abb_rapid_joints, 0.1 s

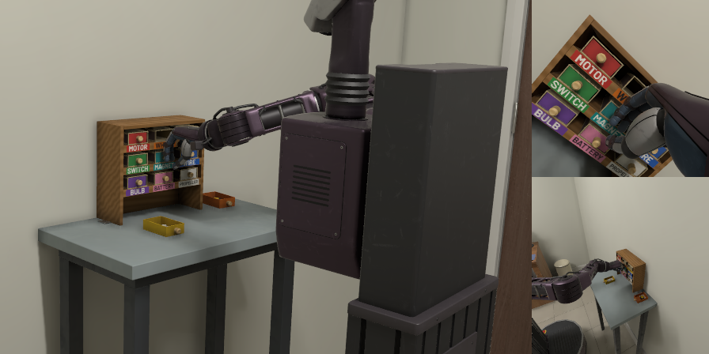R joints 112 52 -120 112 21 -56 97, 616 -201 985, 55 -4 -84, 84 -6 55, 11, tips 13 27 104, 20 50 105, 5 50 104, -8 34 55, -18 33 50. Torso joints 578. Base. Camera -572 975 1297, 61 -77 -20, -78 -63 5
MoveAbsJ [111.5,51.8,-120.2,111.5,20.8,-56.0,97.3], vmax, fine, tool0;
g_MoveTo 10.8;
Set_thumb [12.6,26.9,104.2];
Set_index [20.0,50.3,105.0];
Set_middle [5.1,50.3,104.3];
Set_ring [-8.2,34.0,55.2];
Set_little [-17.7,33.1,50.1];
Set_torso [578.2];
Set_base [0.0,0.0,0.0];

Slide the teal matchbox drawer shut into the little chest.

MoveAbsJ [111.5,52.1,-120.2,112.4,20.6,-56.6,97.5], vmax, fine, tool0;
g_MoveTo 12.8;
Set_thumb [12.5,26.7,104.2];
Set_index [19.8,51.9,105.3];
Set_middle [5.8,52.4,105.3];
Set_ring [-8.3,33.5,55.4];
Set_little [-17.4,33.1,50.3];
Set_base [0.1,0.1,0.0];
